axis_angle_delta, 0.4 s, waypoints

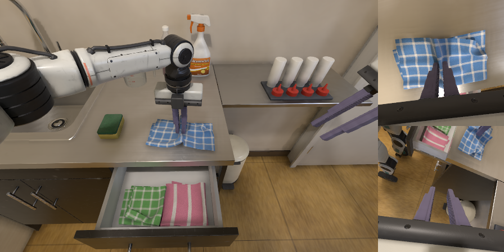R 440 -325 1062, 7 50 -86, 97 18 18, 28. L 551 28 944, -1 0 -100, -7 -100 0, 9. Base. Head 0 46. Camera 151 0 1371, 70 0 -72, 0 -100 0

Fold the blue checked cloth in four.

right position: 0.0 0.0 0.0
left position: 0.0 0.0 2.2; rotation: -0.05 -0.84 0.54 0.3; gripper: 0.6
base: 0.0 0.0 0.0
head: 0.0 -0.1
